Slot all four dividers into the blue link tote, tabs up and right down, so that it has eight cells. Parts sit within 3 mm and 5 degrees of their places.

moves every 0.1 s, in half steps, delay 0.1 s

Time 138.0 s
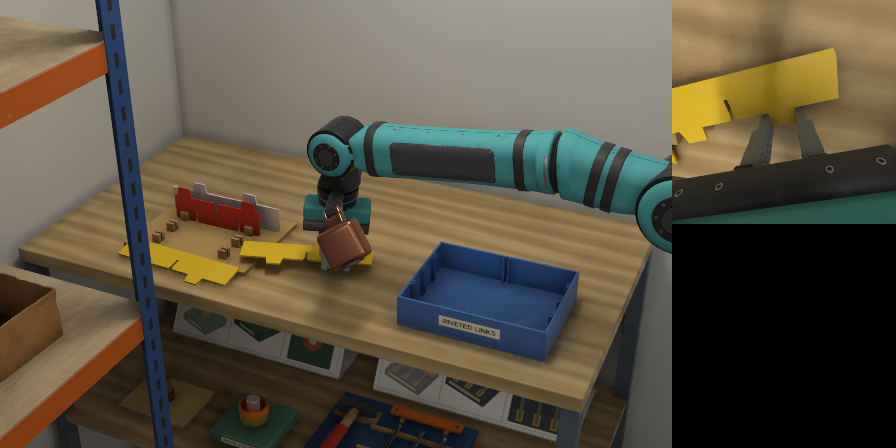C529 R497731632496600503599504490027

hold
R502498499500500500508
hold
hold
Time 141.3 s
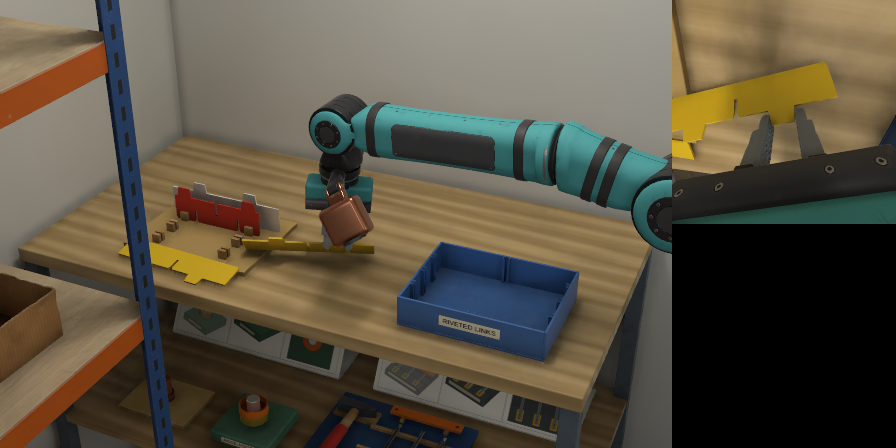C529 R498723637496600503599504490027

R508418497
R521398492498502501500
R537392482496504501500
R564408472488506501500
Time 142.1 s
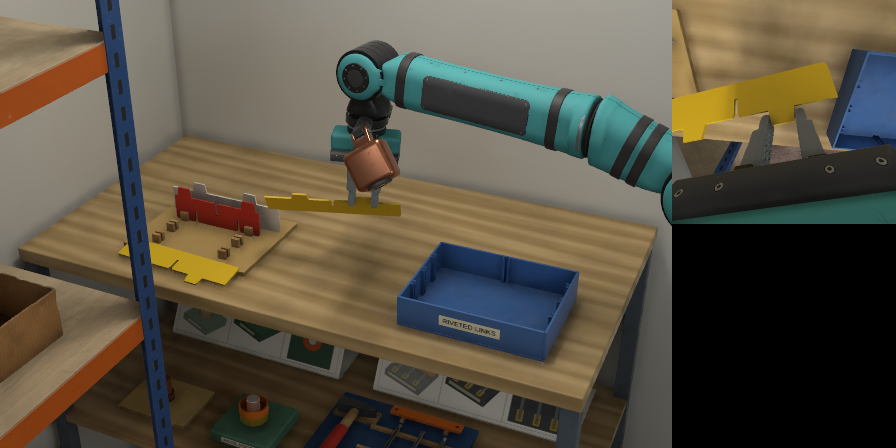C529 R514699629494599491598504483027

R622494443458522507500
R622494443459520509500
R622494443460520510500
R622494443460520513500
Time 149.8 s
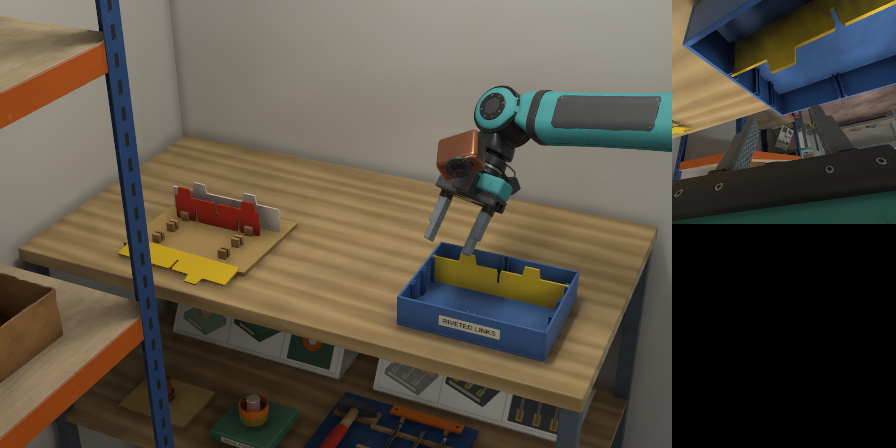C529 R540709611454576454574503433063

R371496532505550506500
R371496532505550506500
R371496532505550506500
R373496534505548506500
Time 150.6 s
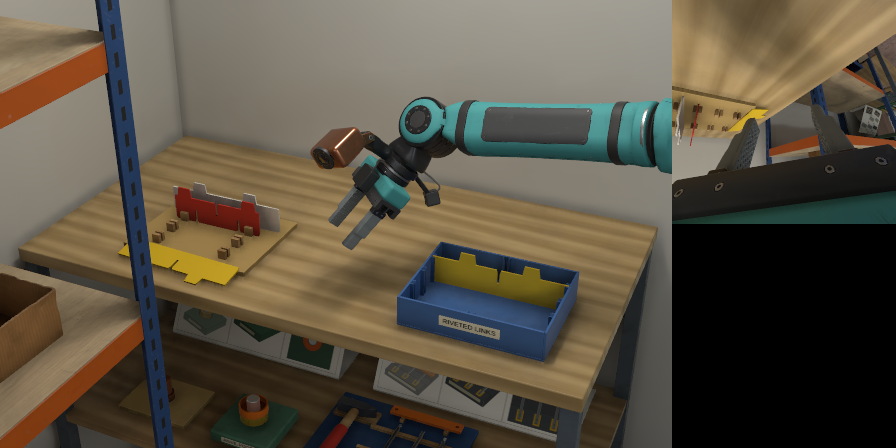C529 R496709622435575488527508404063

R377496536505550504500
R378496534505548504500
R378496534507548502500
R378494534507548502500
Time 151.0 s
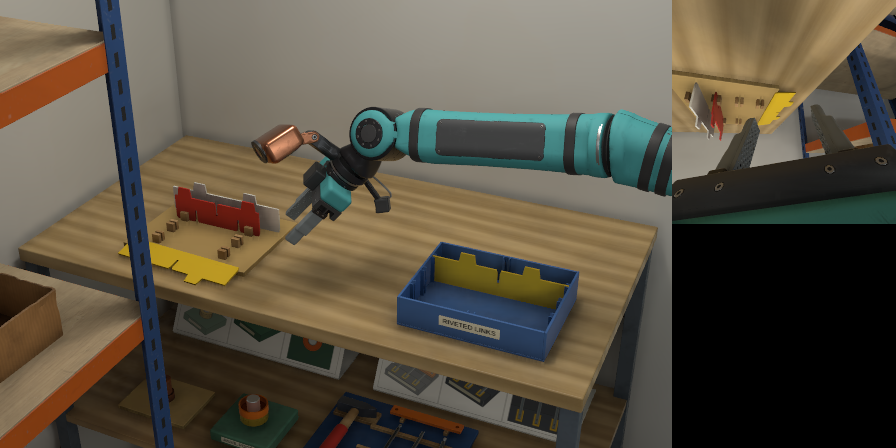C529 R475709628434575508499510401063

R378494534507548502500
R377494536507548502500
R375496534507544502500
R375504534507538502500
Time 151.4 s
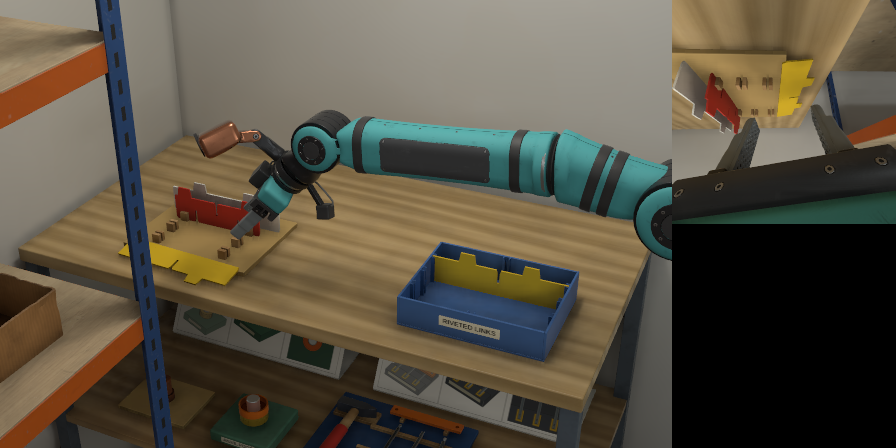C529 R455708634439574528472513405063

R381514532506530501500
R399538526504520502500
R420560520503514500500
R451572515
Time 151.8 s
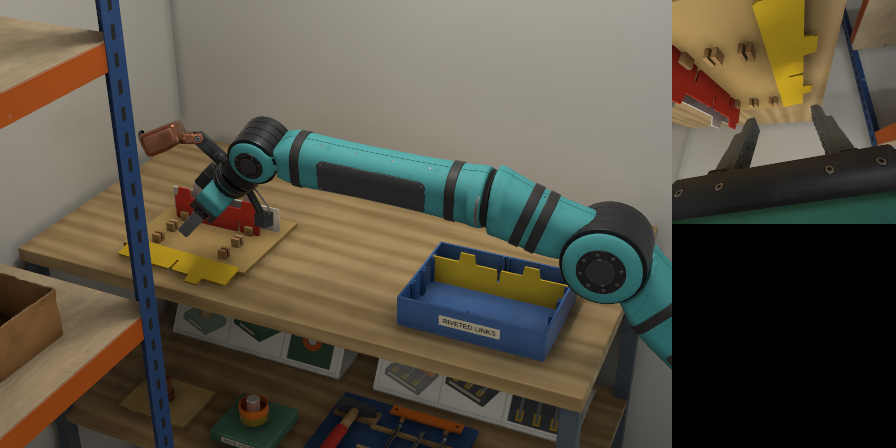C529 R432712640446574541454515412063

R472570509
R488556504
R497538500501500502500
hold
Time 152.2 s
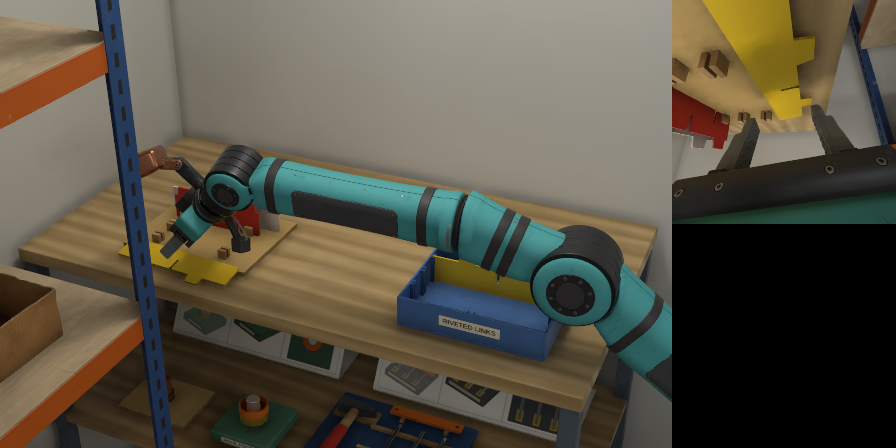C529 R427723641447573543452516414063

hold
R503498500
hold
hold
hold
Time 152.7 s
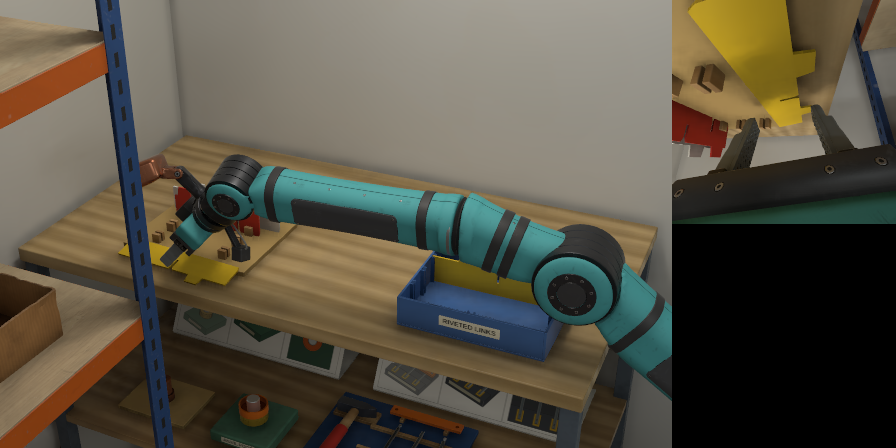C529 R427726641447573543452516414063

hold
R504496502
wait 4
R503500500
R504504499502500499500
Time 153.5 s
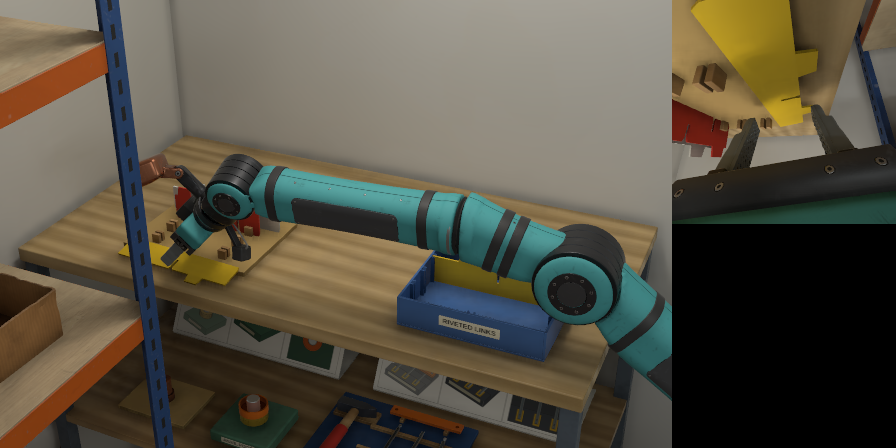C529 R427726642447573543452516414063

R506508498
R504510499
R504510499
R504512502
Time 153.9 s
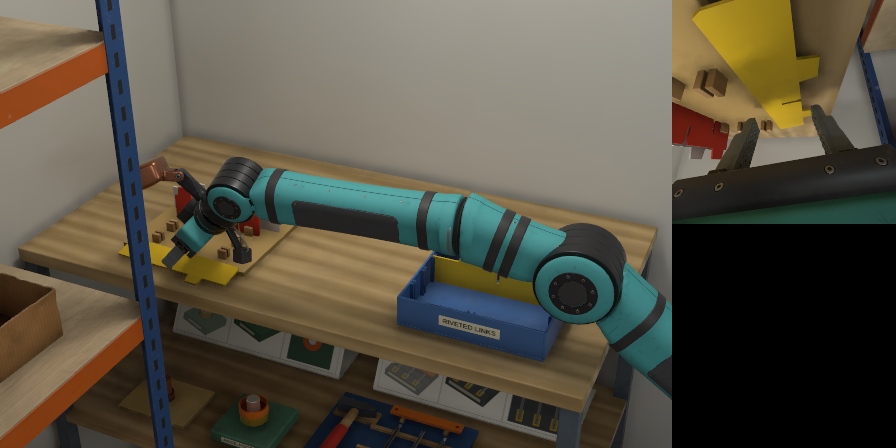C529 R428727642447573544452517414063

R504510502
R504510502
R503508500
R503508500
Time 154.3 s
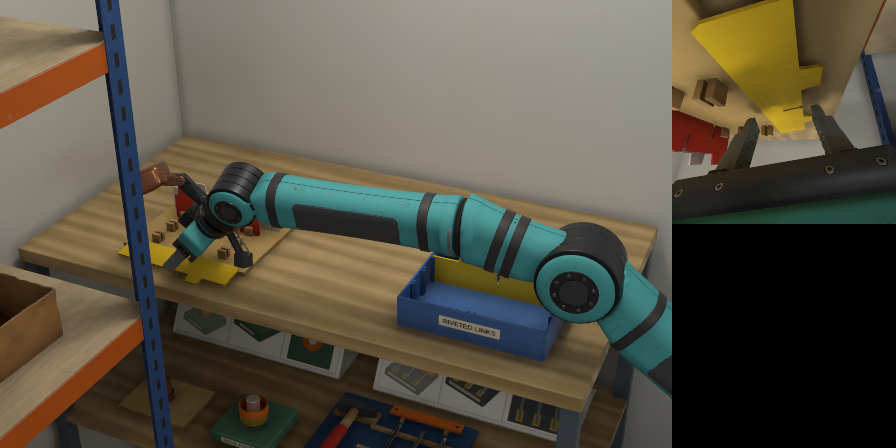C529 R428729642447573543452517414063

R503506500
R503504500
R503502500
R503502500
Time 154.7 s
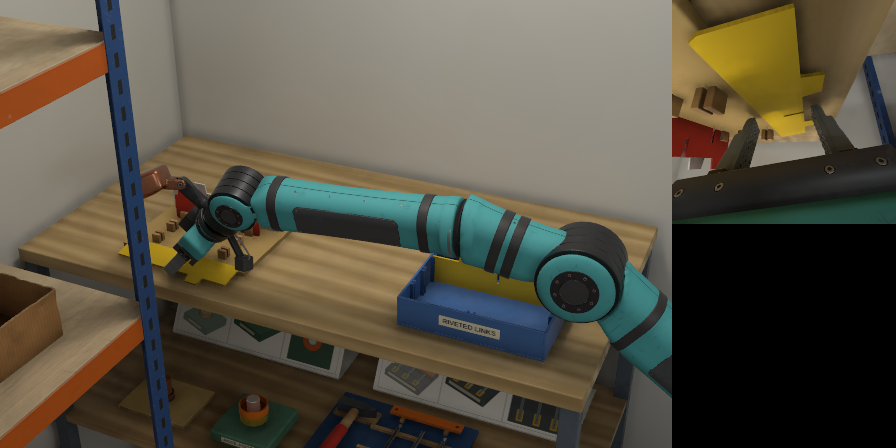C529 R428731642447573543452517414063

hold
R503500500
R503500500
R503500500
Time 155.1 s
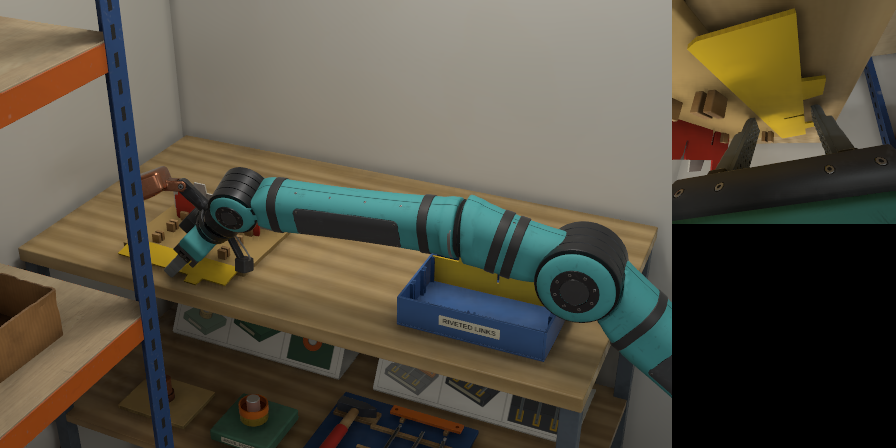C529 R428732642447573543452517414063

R503502500
hold
R502498499
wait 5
R503498500500500500460
R503498500500500500460
R503496500500500500460
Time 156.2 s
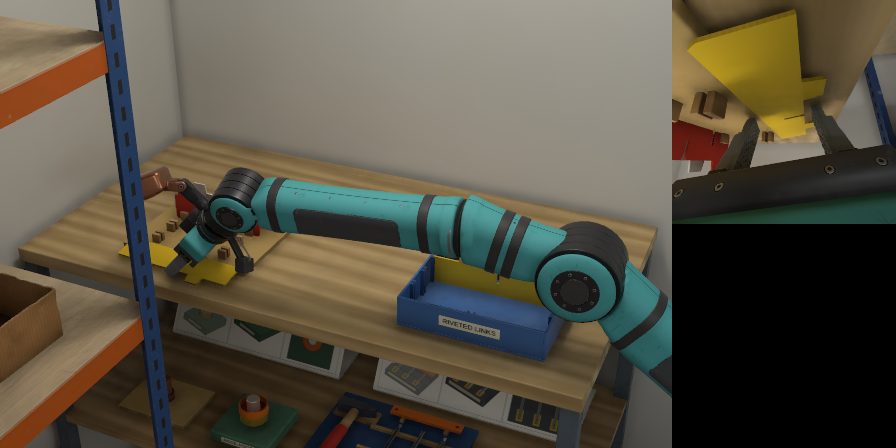C529 R428732642447573543452516414053

R502498499500500500460
R502496499500500500490
R502486499500500500490
R503472500500500500490
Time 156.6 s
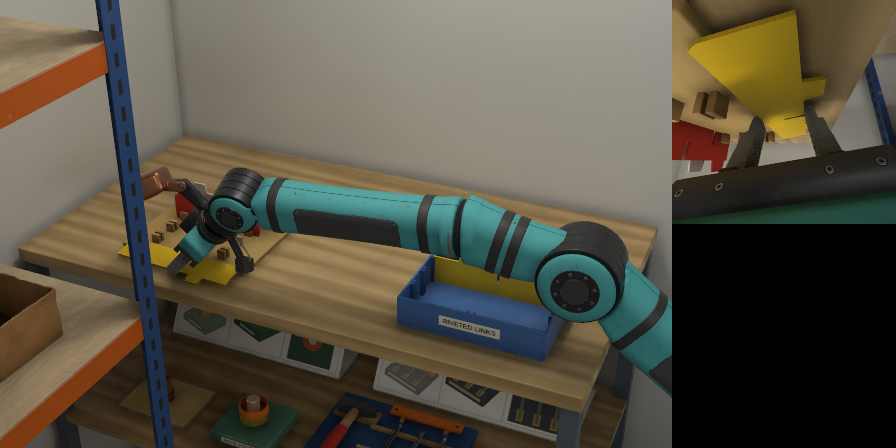C529 R428732642447573544452517414048

R509452498
R520438497
R550440490500498503500
R580450487498498504500
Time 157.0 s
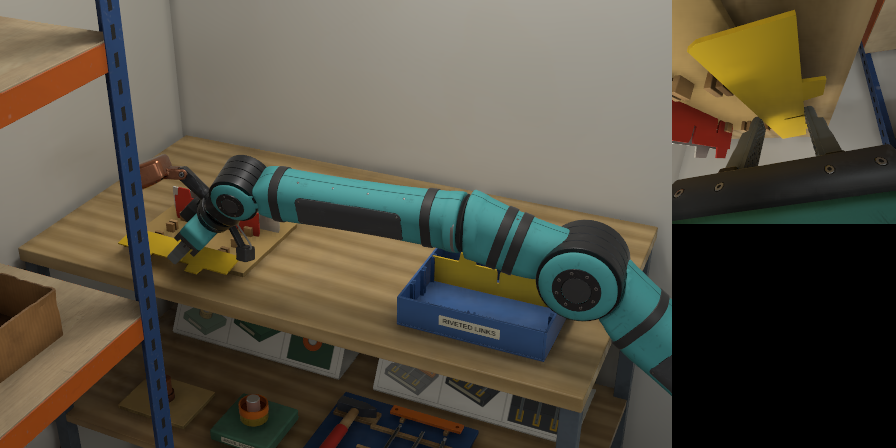C529 R430725642447573543452517414048

R610466480495496506500
R626480477492496509500
R632492475489494508500
R635498476489494508500
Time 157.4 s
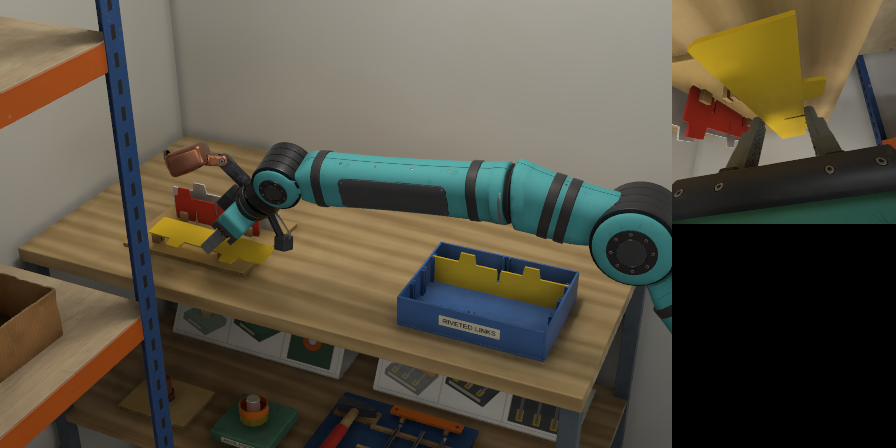C529 R450720638442572539453511412048

R633498474489494508500
R633502477489494508500
R625510476489494506500
R614524479491496504500
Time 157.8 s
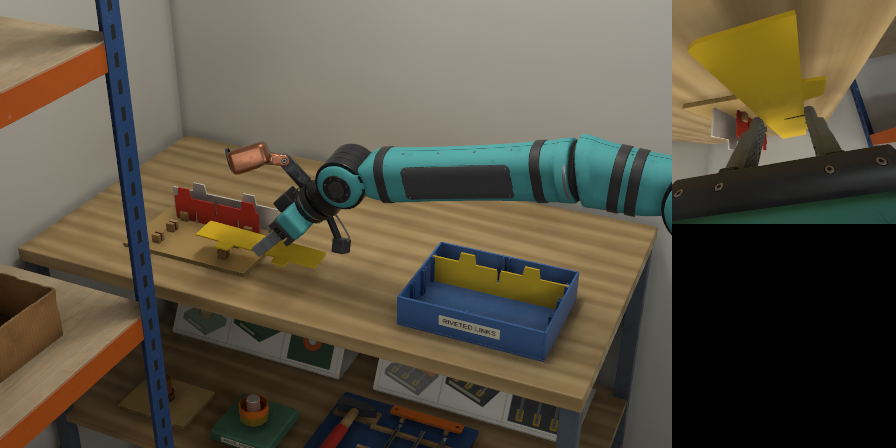C529 R469720635438570534456504410048

R586540485
R557548489
R531546494
R513534498
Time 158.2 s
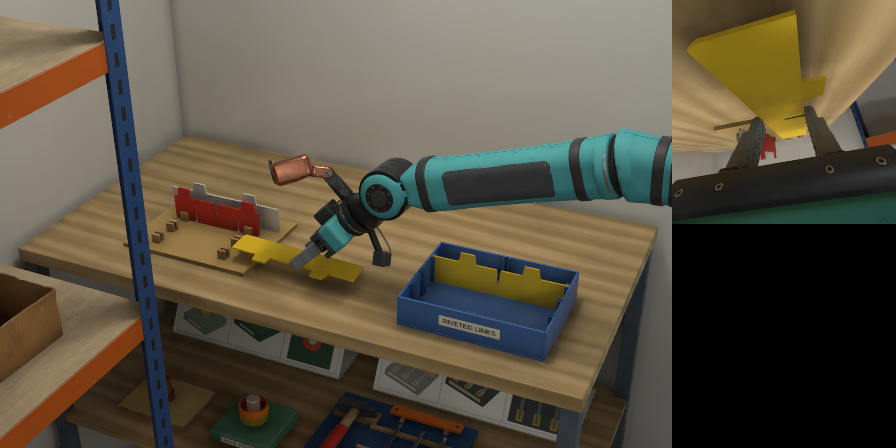C529 R483728632436571531457500410048

R506516498500498500500
hold
hold
hold
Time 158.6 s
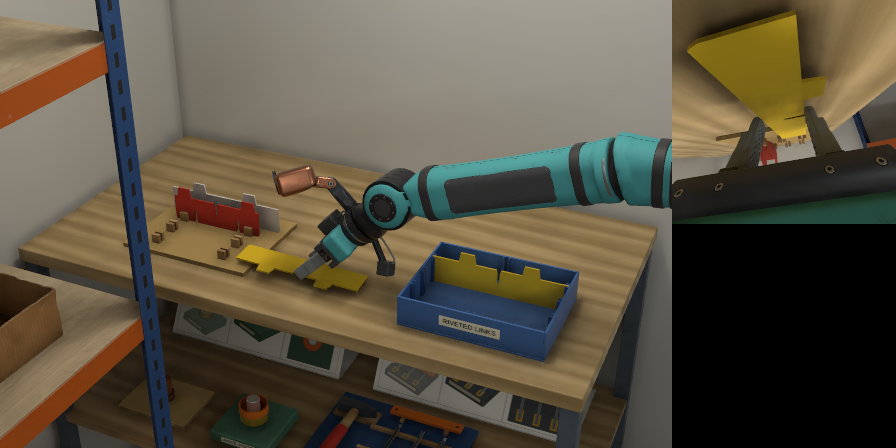C529 R484730632436571530458500409048

R502498499
hold
hold
hold
R500498497
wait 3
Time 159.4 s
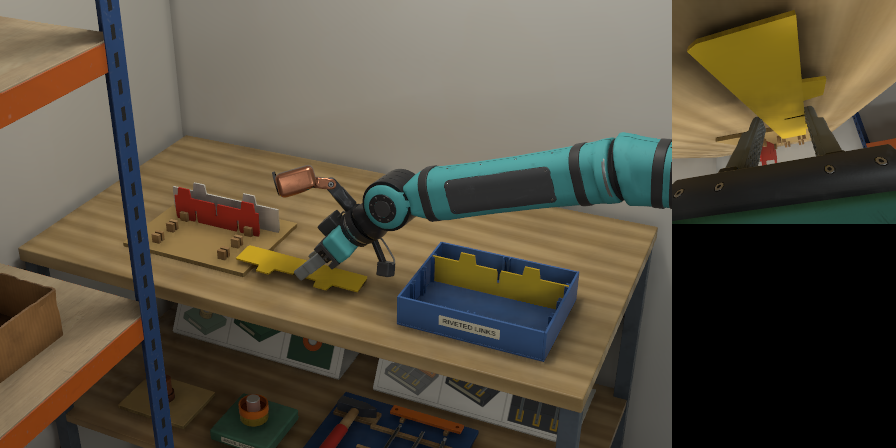C529 R484731632436571530458500409048

R502500499
R502506499
R502508499
R502506499500500500514
R502502499
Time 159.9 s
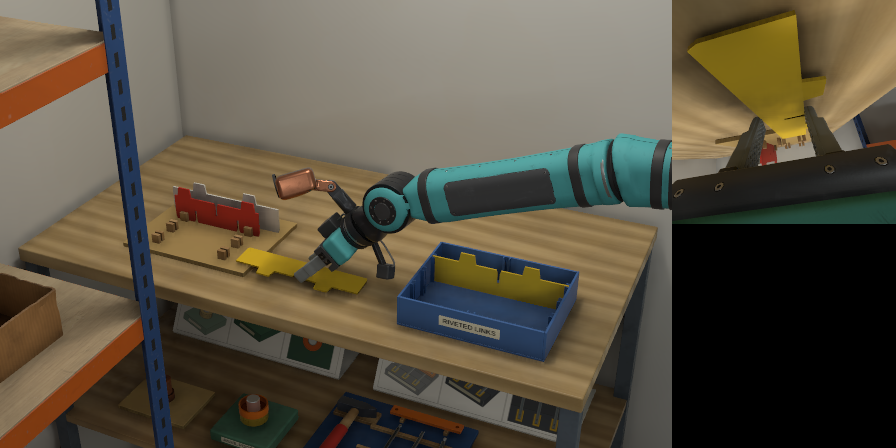C529 R484732632436571530458500409048

hold
hold
R502496499
R502486499
R502476499
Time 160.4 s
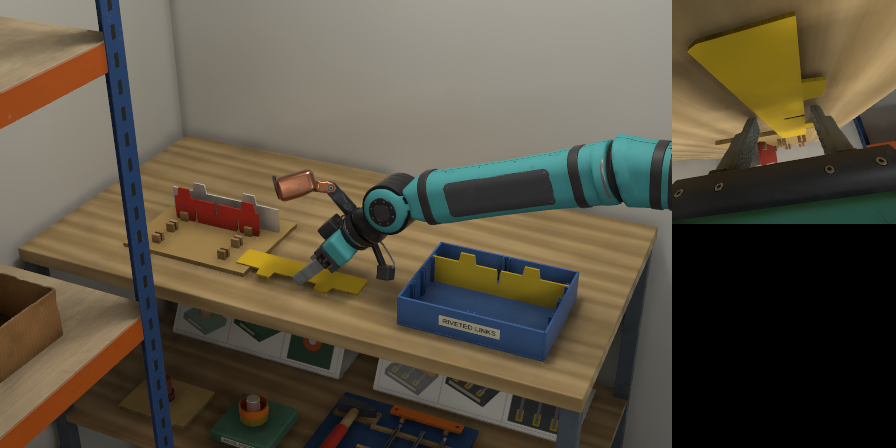C529 R484732632436571530458500409062

R502468496499496498500
R503466490498490494500
R505474486497480490500
R505482484498472487500
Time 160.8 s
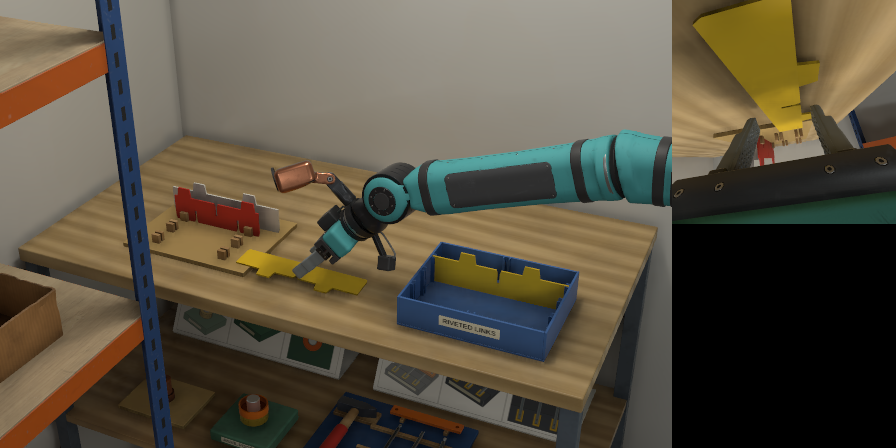C529 R484727631437573526462501407062

R504490482496466485500
R504492482495464484480
R505494484496462481500
R506496485497460480500
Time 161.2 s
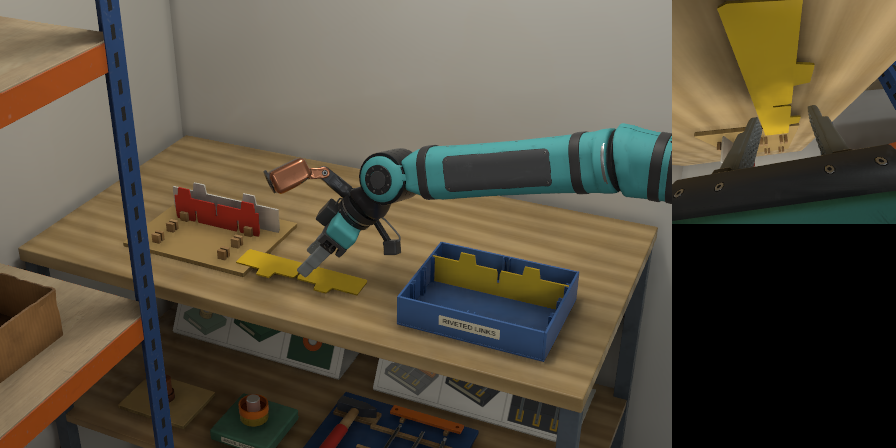C529 R485726628439578514479502402045

R508496484499458478500
R508496484499458478500
R508498484502458479500
R508498484502458479500
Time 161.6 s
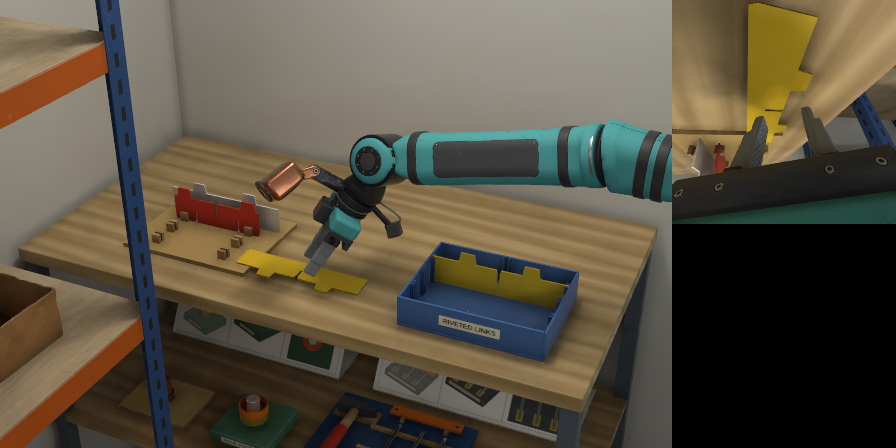C529 R486726626448585500503502400042

R508498484504458479500
R509498486504460479500
R508500487507460480500
R509498488507460480500
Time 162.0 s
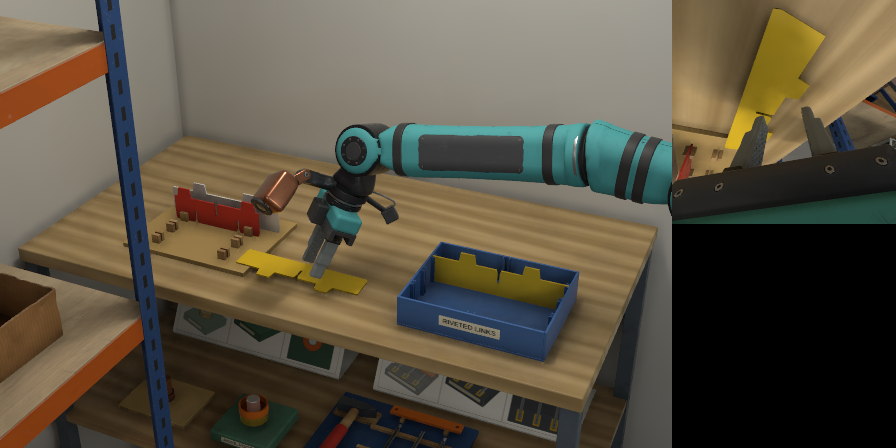C529 R487726624460591491528503404042

R509500488510458480500
R510500490511458482500
R509498488511458482500
R510500490512460483500
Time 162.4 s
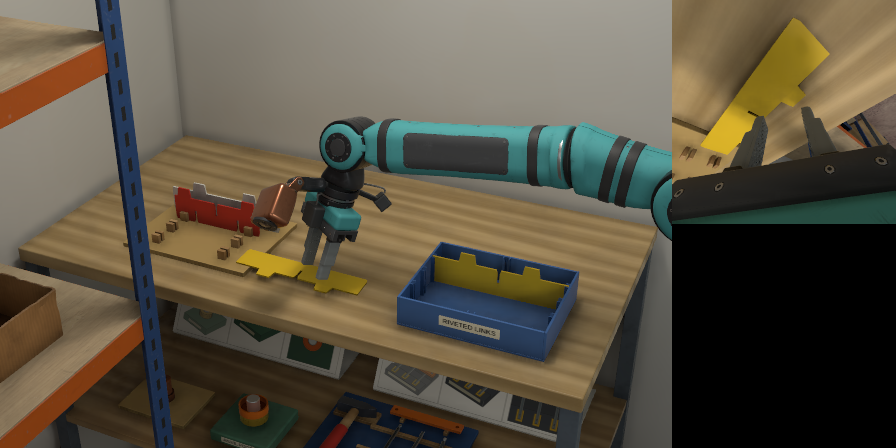C529 R488727622473596489551504414042

R507500490512460483500
R508500491514460485500
R508498491516458485500
R508500491518460487500
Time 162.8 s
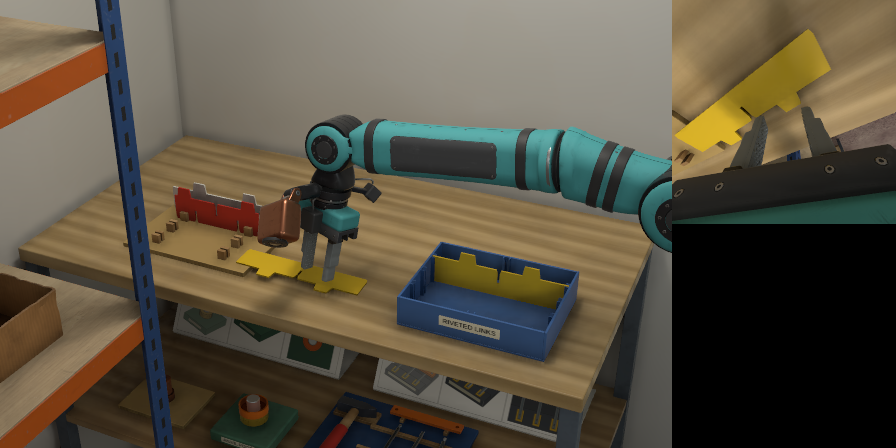C529 R489727621485598491570504429042

R507500492518460487500
R507502492516464488500
R506504491516466491500
R506508491512470493500
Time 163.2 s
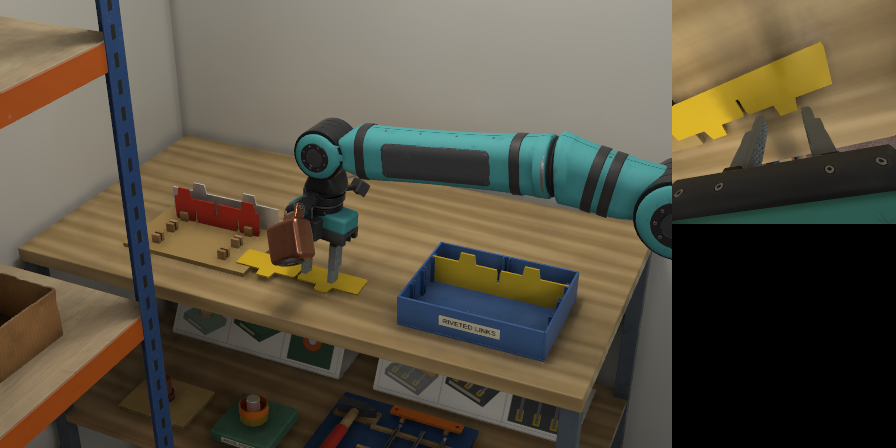C529 R490728619494600499586505449042

R506510491509480496500
R505514494506488498500
hold
R502504496
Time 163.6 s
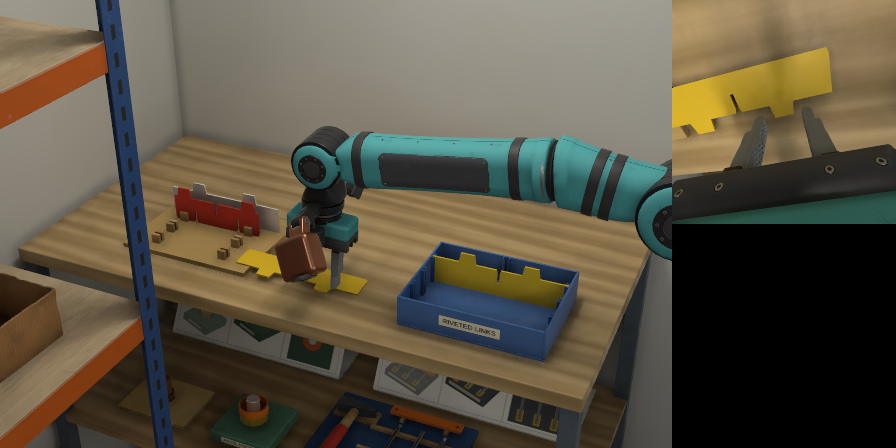C529 R491730618495600503591505458042

hold
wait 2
R501498502
R501502502499500498500
R501506504
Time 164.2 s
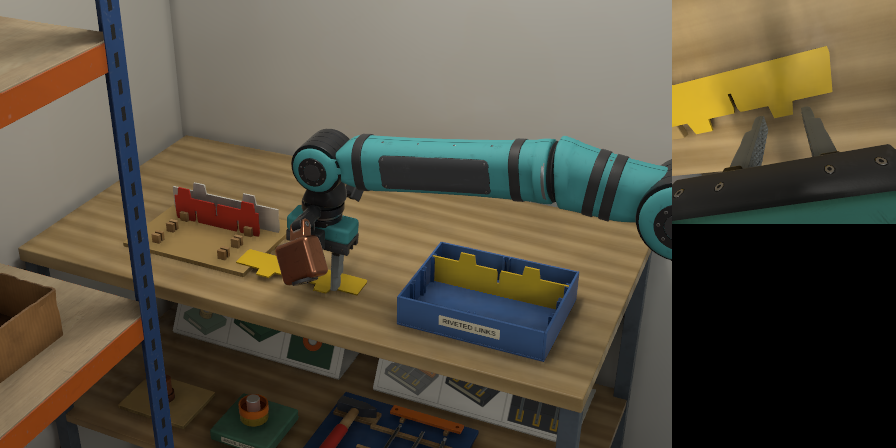C529 R491731618495600503591506458042

R500508503
R501510502499500498500
R502508499
R502508499
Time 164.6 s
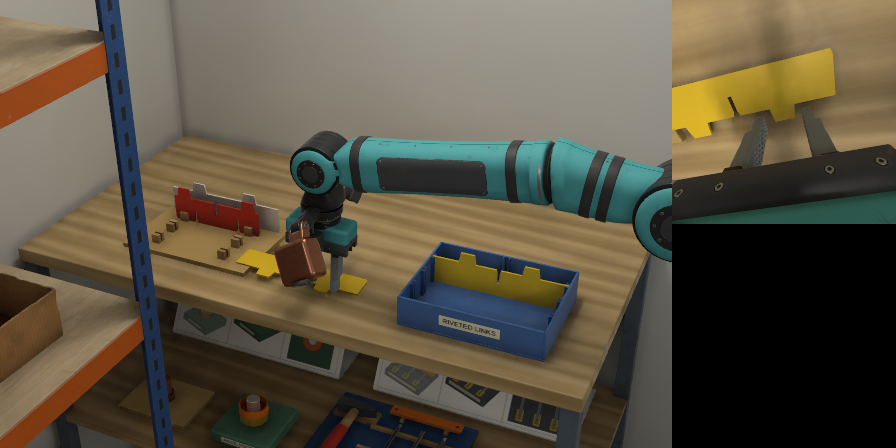C529 R491732619496600503591504458042

R502506499
R502504499
R502502499
hold
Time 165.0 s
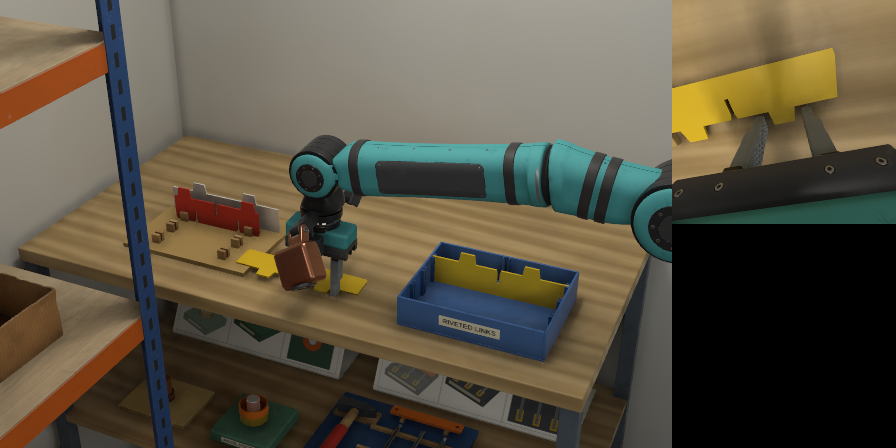C529 R491734619497600502591504458042

R502500499
R502500499
R502502499
hold
